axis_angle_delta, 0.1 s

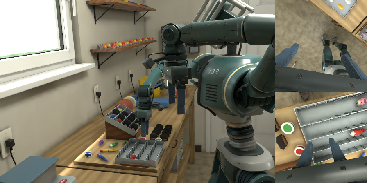R 364 -223 98, 5 14 -99, 36 92 15, 41. L 314 274 375, 0 0 -100, 0 -100 0, 110. Base. Camera 489 1078 603, -7 -97 -22, -100 9 -5

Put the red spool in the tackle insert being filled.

right position: 0.4 -6.0 -0.9; rotation: -0.93 0.36 0.00 6.2
left position: 0.0 0.0 0.0
base: 0.0 0.0 0.0
